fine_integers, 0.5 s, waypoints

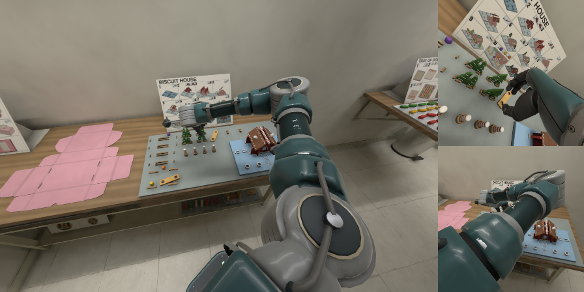R 574 -362 128, -4 -22 -97, 79 -60 10, 30, tips 15 24 124, 24 69 125, 6 69 125, -10 40 66, -21 39 60. Base. Head -43 49. Camera 111 -58 632, 48 -45 -75, -68 -73 0
57366,-36188,12829,26506,12981,-2059,2961,1508,2440,12391,2368,6913,12509,581,6889,12507,-989,4017,6587,-2114,3887,5997,0,0,0,-7496,8493

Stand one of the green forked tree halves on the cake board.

64566,-30944,9805,26867,14690,533,3007,1503,2391,12392,2366,6919,12507,579,6864,12484,-999,4041,6538,-2083,3885,5997,-2,3,0,-7482,8494
